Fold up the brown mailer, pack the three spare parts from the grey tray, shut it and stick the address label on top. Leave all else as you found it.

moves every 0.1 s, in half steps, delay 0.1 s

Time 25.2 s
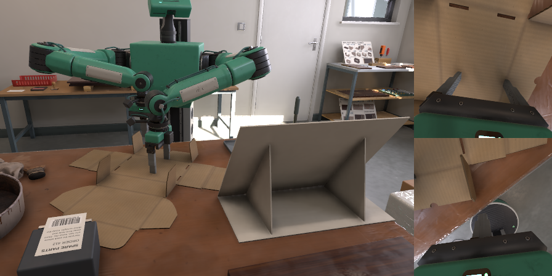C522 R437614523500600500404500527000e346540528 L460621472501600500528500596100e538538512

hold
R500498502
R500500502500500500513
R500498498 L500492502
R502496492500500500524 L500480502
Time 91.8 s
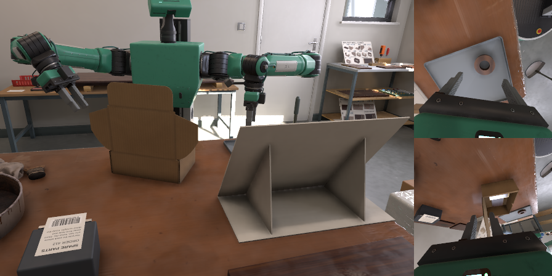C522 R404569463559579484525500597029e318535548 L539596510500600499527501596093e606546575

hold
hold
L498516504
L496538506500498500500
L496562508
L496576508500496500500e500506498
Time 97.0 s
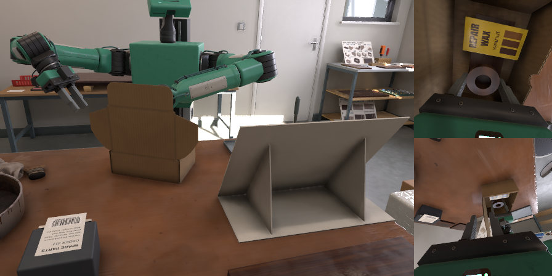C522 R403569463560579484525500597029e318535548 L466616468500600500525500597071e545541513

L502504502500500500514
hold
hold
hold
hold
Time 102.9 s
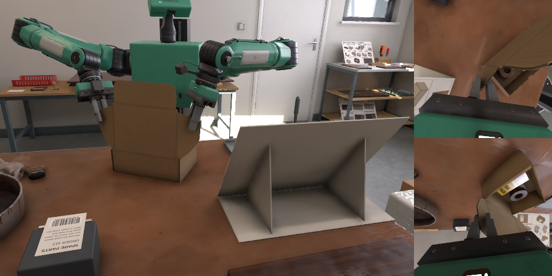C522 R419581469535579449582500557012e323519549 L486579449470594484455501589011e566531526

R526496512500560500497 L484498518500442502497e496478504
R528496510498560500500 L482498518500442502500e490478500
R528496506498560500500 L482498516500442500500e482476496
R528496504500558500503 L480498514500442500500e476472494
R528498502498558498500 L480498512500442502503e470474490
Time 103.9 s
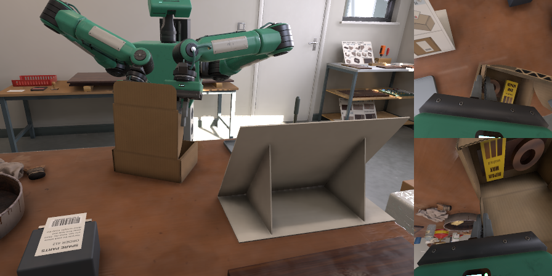C522 R431581471479577440594500466003e361504536 L479579455495593464401500515003e559518526

hold
R502498502500500500500 L496498504498502500500
R504502506494500502500 L496500508494502502500
R506506510488500504500 L498504514486500504500
R508510516480502506500 L500508520480498506500
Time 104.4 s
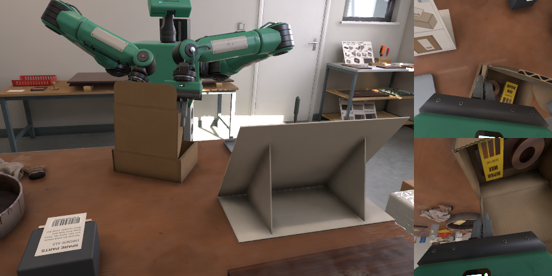C522 R432582471477575438593499464002e363504535 L479580456494592461401500513002e559518527

R508514520476502508500 L500512524474498506500
R508518522472500508500 L502514526472500506500
R508520522472498508500 L502516526472502506500
R506522520474496510500e544506490 L502518524472504504500e526516514
R504522520474494510500e544508490 L502518522474506502500e524518512
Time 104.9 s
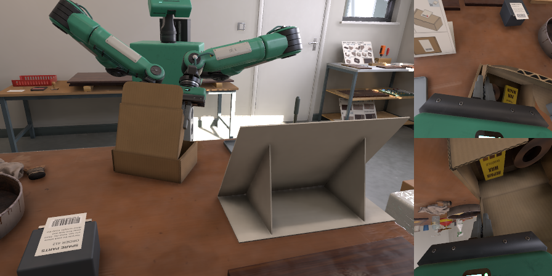C522 R433586476472555422593495463002e371504533 L480583461489578438401495512002e568521531

R502522518478492510500e538512488 L504518520476510500500e524524510
R502522516480490510500 L504518518478510498500e520528506
R500520514484492510500 L502514514482510498500e518524506
R500516512490494506500 L500510510488508498500
hold
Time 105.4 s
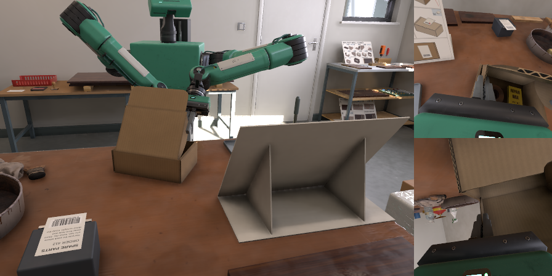C522 R433590479473535410595496470002e381505531 L482588465482561423402496520002e576528535

R500508506502498502500
R500506506 L496500504
hold
L496500504502502496510
L498500504502502496507
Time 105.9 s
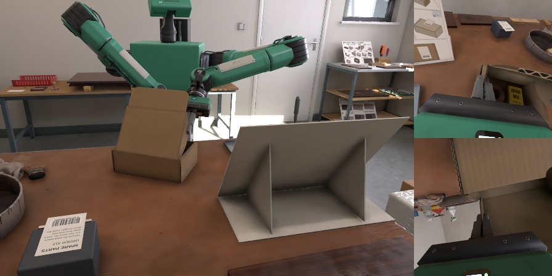C522 R433591480473533409596497471002e382506531 L482588465482560422402496520002e577529535

L498496508502502496510
L504484520502502498500
L512468534502504496500
L528450542500510492500
R498504504504498500500 L542436538498518488500e549478566
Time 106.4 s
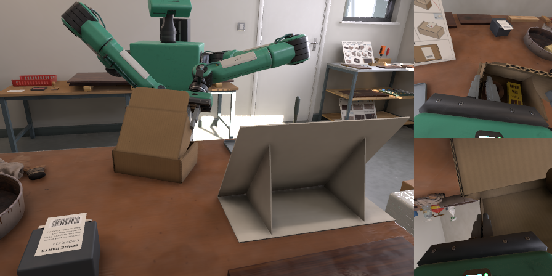C522 R433591480474533409596497471002e382506531 L484584470481561423403499524016e579527538

R496506504504496502500 L550436520498528482500e555480576
R496504504506496504500 L548442504500538476506e547486570
R496504504506496502500 L524454490506550470500e522480542
R496504504504496502500 L500464484510558466505e496470512
L486470480512560464500e478466488
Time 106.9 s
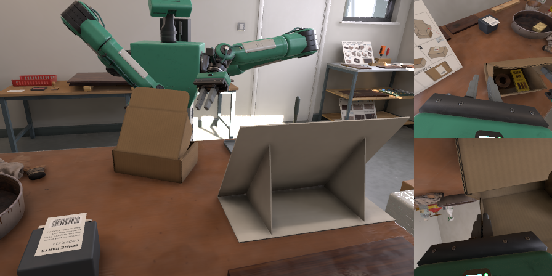C522 R433591480476533409597499475002e381505531 L494570472469568433418517555026e591522555

L484472482514562464504e470472474
L484474484514562464500e464478464
L486474486512562464505e458484456
L488474486512562464500e450482452
L488474484514562464505e442480448
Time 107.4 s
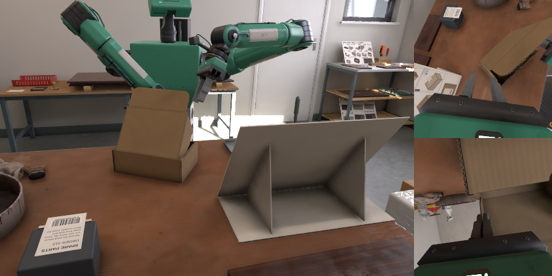C522 R433591480477532408597500476002e381505531 L491563467464585462469527591035e583515549

L488472484514562464500e432478445
L484474486514558464513e424476445
L462478494514542466500e408468445
L436484501516524466515e392464445
L414488509518510468500e378464449
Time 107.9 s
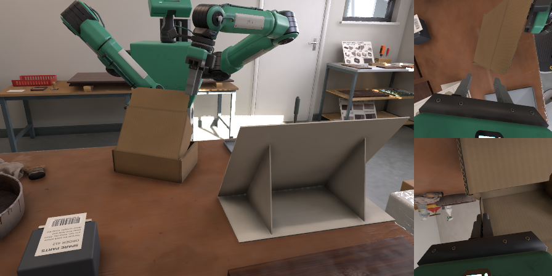C522 R433591480477532408597500475002e381505531 L485556463482598489522515596063e564508535

L404496513516502472500e374472455
L404512517510498482500e394488463
L412526519504498490500e420500471
R498504502 L440534525e460504484
L468536532494500502503
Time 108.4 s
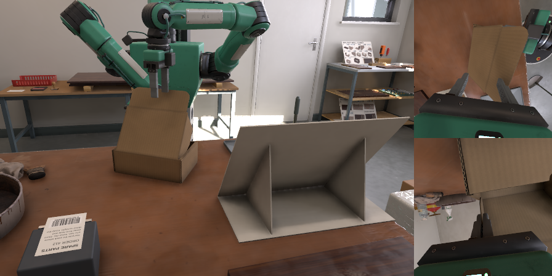C522 R433591480477532408597500476002e382505531 L461559467501600500525500597068e536502525

L494538534488500504500
L504542530482500506500
L504550518476500506500
R498502500506502498500 L500554506472500508500e530502512
L498546496474500506500
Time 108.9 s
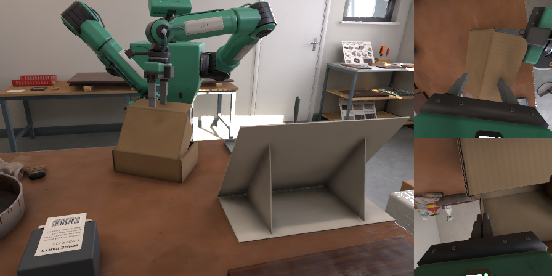C522 R433591480477532408597500476002e382505531 L460570474497599485525516595071e541503526

L496534492480500504500
L498520494488500504500
L498510498
hold
hold
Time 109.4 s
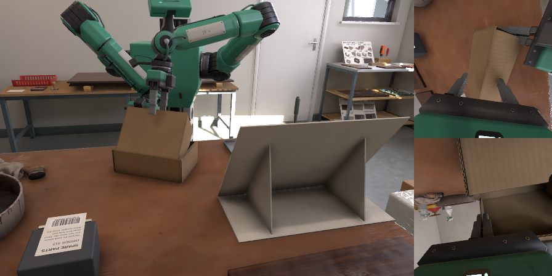C522 R433591480477533408597500475002e381506531 L459576473493596473524528593071e544503528

hold
R498500502504500500510
R498500506504500500512
R502494518
R504486536
R496478554
R479474564500502498503e486474516
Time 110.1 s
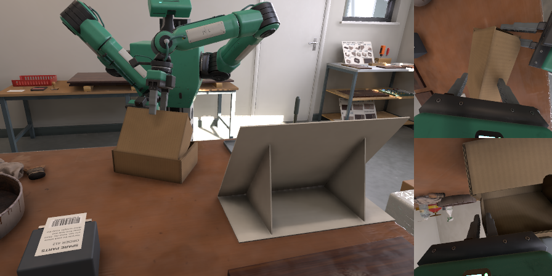C522 R433590484477534409597500476014e381505532 L460576473493596473525527593071e544503528

R450472558502502498500e460468524
R426474545508502498509e426466531
R418486521520502496500e396472537
R424502501536502492515e378482545
R432516481550502488500e374496549
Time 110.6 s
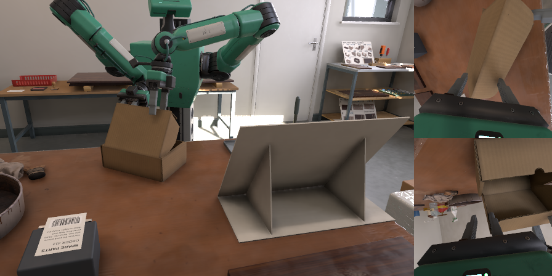C522 R419585496478544413597500475039e360496541 L459576473493596473524528593071e544503528

R442522466558502486513e384508545
R454520450562500485500e412518533
R467516436564500483514
R479510420562502483500
R491502408560500483513
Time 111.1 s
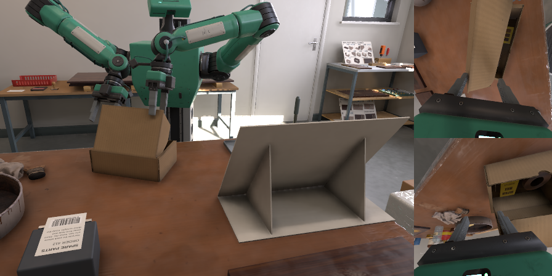C522 R407589486485581444597501475071e341499549 L459576472493596473524528593071e544503528

R499500404558500484500
R509498406554500486507
R525506414544500488500
R547512424532500490500
R567520429520502494500
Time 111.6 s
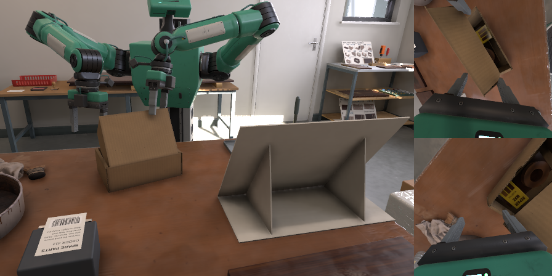C522 R408590461497600490597500476090e348515535 L459576472493596472524528593071e544503528

R583526435512502498500 L500500504
R590536449508500500500
R588546463506500500500
R582556485506500498500
R576560503508500500500
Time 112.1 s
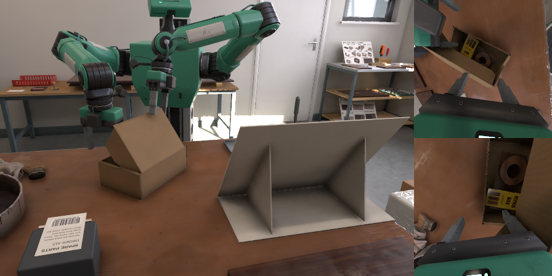C522 R427598445502600504597499475089e376531522 L460576472493596472524528593071e545503528

R562546519508498500500
R550532530510498500500
R530516530508500500500
R518508524506500500500
R508502514
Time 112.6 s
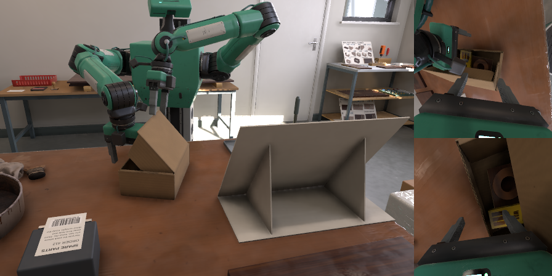C522 R442608449504599512597499475090e388540519 L460576472493596473524528593071e545503528

hold
hold
R500494502494498498500 L498500502504498500500
R498486500490496492500 L498498502506496502500
R496476498484496484500e450474506 L496496502510496504500
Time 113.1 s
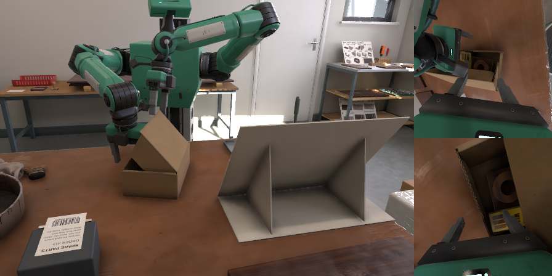C522 R443609450505599512597498475090e387539519 L460576472493596473524528593071e544503528

R496468496480496480500 L496496502512496506500
R494464496482494480500 L498496504516494510500
R496462496488492482500 L498496504518494512500
R498460494492492484500 L498496502520496512500
R500460494496492486500 L498496502520496514500
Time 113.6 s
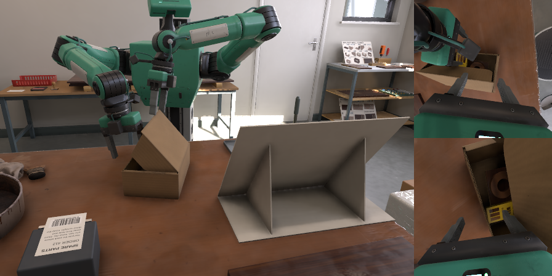C522 R442601449521598499596480482090e372533522 L459575473487598485517518597071e546506526

R498466496496492486500 L498496502520496514500
R500468498496492486500 L498498502520496514500
R500470498498492486500 L496498504520496512500
R500474498498494488500 L498498502520496512500e500522490
R500482500498496490500 L498500502516498510500
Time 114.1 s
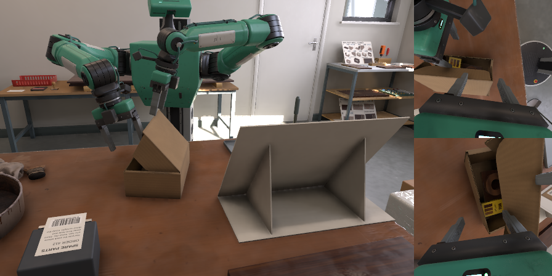C522 R442592447532595497594468490090e367532523 L459573473476597501512502599071e549512524

R500486502498498492500 L500500502512498508500
hold
R502496502
hold
hold
R502500502500498498500 L498504504502500502500
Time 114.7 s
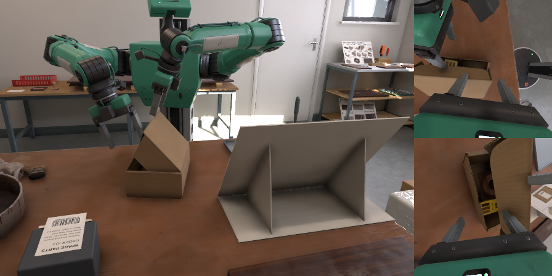C522 R442590447537593497592463492090e365532523 L458573473470595508511495599071e550515523

R502502504 L496506504502498506500
R502504506500496496500 L494508502502496512500
R502506508500496494500 L494508502502496516500
R500508508 L494510502502498516500
R500512508502498498500 L494514502502498516500
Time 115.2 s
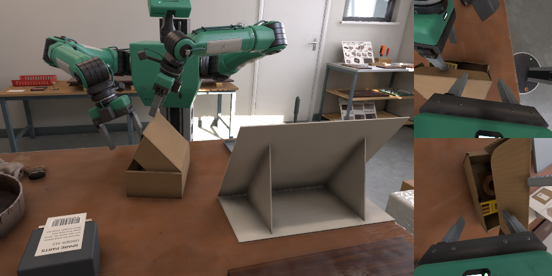C522 R442590447540592497591460494090e363534523 L457574473462592508509495599071e553518523

R498516508 L492516502502498514500
R498516508 L494518502502500512500
R496516508 L492516502500500510500
R496516508 L492516502500500508500
R498514508 L494514504502500506500e498510494
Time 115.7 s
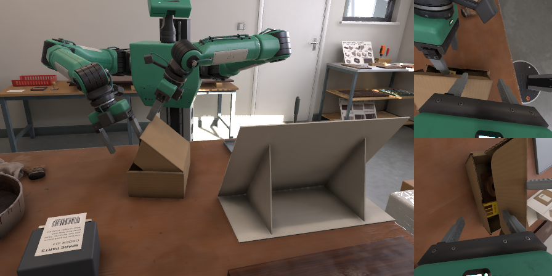C522 R441594448541591498591459494090e362536523 L455577473450586508510496599071e557524523

R498512508 L496510504
L498506502
hold
hold
L500500502
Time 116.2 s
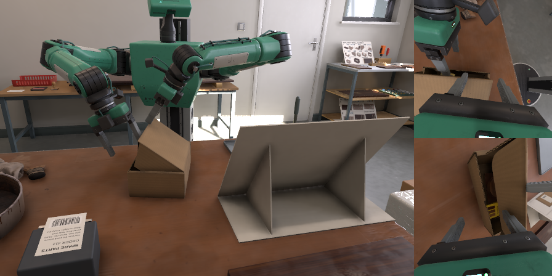C522 R440596449541591498591459494090e360536523 L454579473447585509510496599071e558525523

hold
R500504504500498500500 L498504502500498498500
R500508502 L494508502500498496500
R500514502500496500500 L492514502500498494500
R500518502 L490516502500498494500
R498518502 L490520502500498490500
R498516502 L490520502500498488500
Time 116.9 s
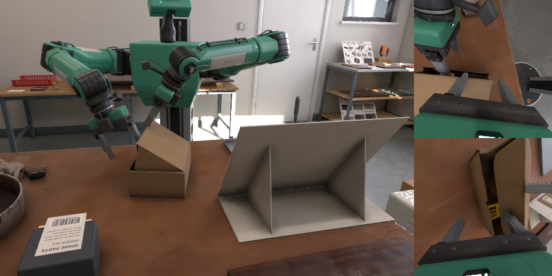C522 R440599448541591499591459496090e360538523 L453582473450586508508496600071e556525522

R498514502 L492518502502500486500
R496512502500498500500 L492518504502500486500
R492508502 L492522504502500486500
R486502502 L492524504502500484500
R470486500 L492528504502500484500e460494486
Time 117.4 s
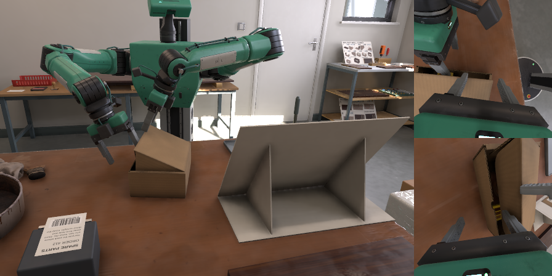C522 R439603448541591499591459497090e360540523 L450586473460592507507495600071e549522519

R456474496496498502495 L490530504502502484500e456494486
R450466486486486510500 L490530504502502484500
R454464480476474520493 L492528502502500484500
R460460472464464528500 L494528502504500484500
R464462468458456534493 L496528502504500486500
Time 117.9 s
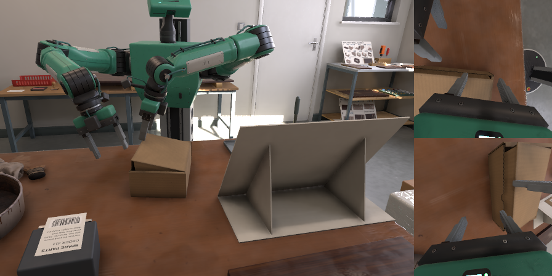C522 R429597445534594494594466509078e356536525 L448594473475596509506493600071e539520517

R466462466456452536500 L496530502502500488500
R470464466454452536494e500462510 L498530502500500490500
R472472464454454534500e496464512 L500524502500502492500
R478484464454454534495e492478510 L500516502500502494500
R482492466454452536500 L500510502
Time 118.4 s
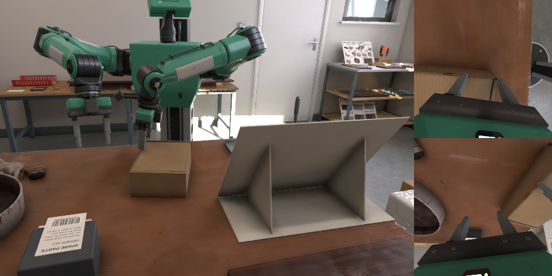C522 R419588435511591461581514557060e354524529 L448601473486598510506491599071e531521514

R484496464456452536494
R486498464456454534500
R486498464454454534495
R488494466454454534500
R490494466454452534494
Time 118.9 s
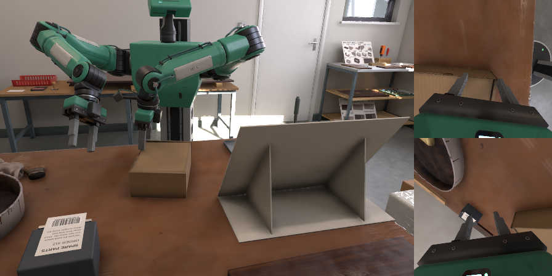C522 R416587426508573433543558569049e351522530 L448601473487599509506492599070e531521514

R490494468454452536500
R492496472456454534497
R496496478464464528500
R496498484474474520500
R498498492486484510500
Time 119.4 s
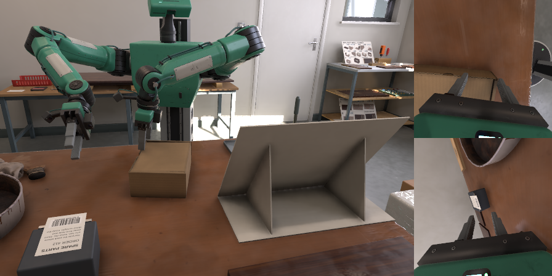C522 R414586418521547414495588547040e344527532 L448601473487599509506492599070e531521514

hold
R500496500498500500500
hold
hold
hold
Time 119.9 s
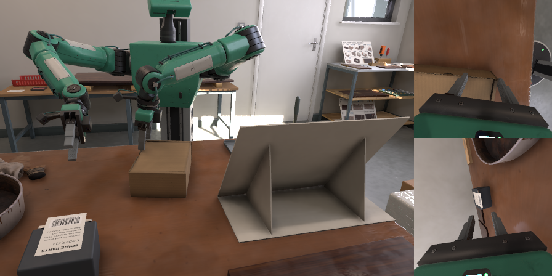C522 R413586417525542413488591541040e342530532 L448601473487599509506492599070e531521514

hold
R500500500
R500498498
R502498498
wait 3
L500498504
L502486506502500500494
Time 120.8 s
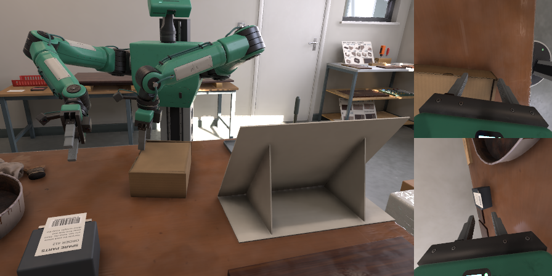C522 R413586417525542413488591541040e343530532 L448601473487599509506492599070e531521514

L512468516502498498500e508480510
L526454528498498496489
L544448546496498494500
L558452558494498492488
L567456563492498490500e554452544
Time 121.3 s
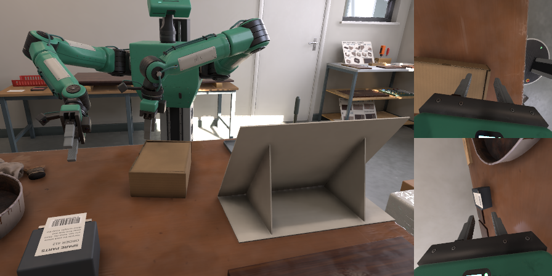C522 R413586417525542413488591541040e343530532 L453593478489599508504493600053e537514518

L567458563492498488489e552452548
L565458563494498490500e552460548
L561462559496498490496
L548470546496498492500
L530480530496498494500
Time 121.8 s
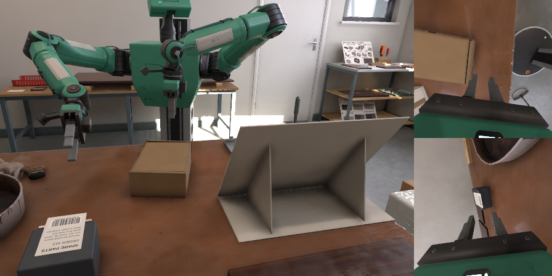C522 R413586417525542413488591541040e343530532 L470583494498600501502499600026e553503532

L514490514
L504496506
hold
hold
B501501500
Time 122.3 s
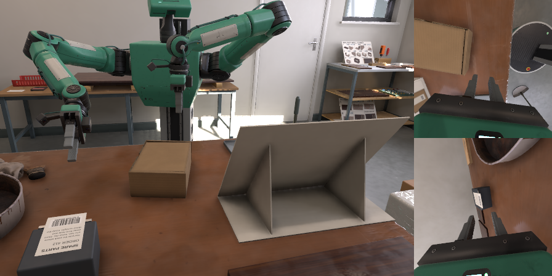C522 R413586417525542413488591541040e343530532 L474580498500600499501501600026e556501535

B508504500
B520511500
B531517500
B535519500
B531517500
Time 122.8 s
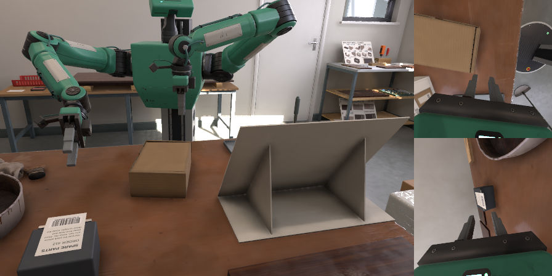C522 R418586407525542413488591541040e346530524 L478580488500600499501501600026e559501527

B521511500
hold
hold
hold
hold
